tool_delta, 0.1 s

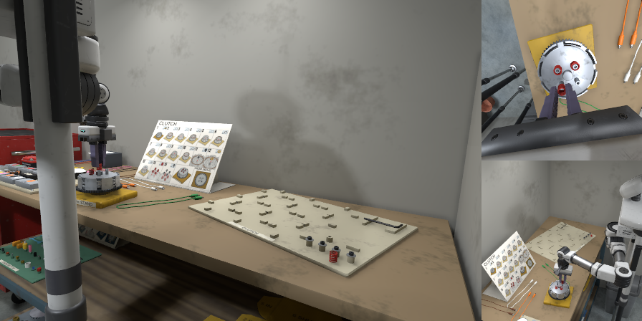R -460 170 985, 0 100 0, 36 0 93, 16. Base. Camera 299, 1 14 99, 100 -4 0

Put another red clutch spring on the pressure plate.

R500500512500500500496 B500500500
